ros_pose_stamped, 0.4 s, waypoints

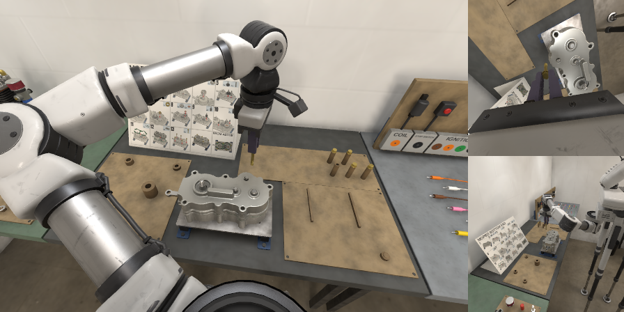R 634 8 1041, 0 0 -100, -98 22 0, 12. Base. Camera 251 10 1389, 70 8 -71, 12 -99 0
pose: {position: {x: 0.6341, y: 0.0075, z: 1.0414}, orientation: {x: 0.625, y: -0.781, z: 0.000, w: 0.002}}
gripper: {position: 0.0117}
base: {forward: 0.0000, left: 0.0000, turn_left: 0.000}

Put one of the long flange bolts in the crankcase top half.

pose: {position: {x: 0.6051, y: 0.0724, z: 1.0372}, orientation: {x: 0.687, y: -0.727, z: -0.002, w: 0.001}}
gripper: {position: 0.0000}
